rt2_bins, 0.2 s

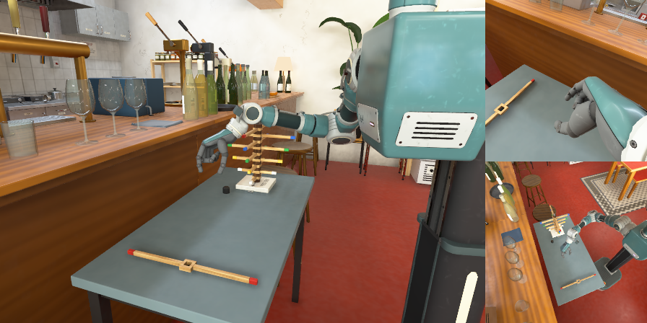R 481 -282 931, 4 42 -91, 100 -6 2, 30, tips 15 16 125, 15 78 126, 6 44 74, -10 40 66, -22 39 59. Base. Camera 264 592 1215, 13 -95 -28, -99 -13 1

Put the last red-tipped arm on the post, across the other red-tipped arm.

0 133 167 104 128 128 146 175 128 128 128 128 128 128 128 128 128 128 128 128 128 128 128 128 128 128
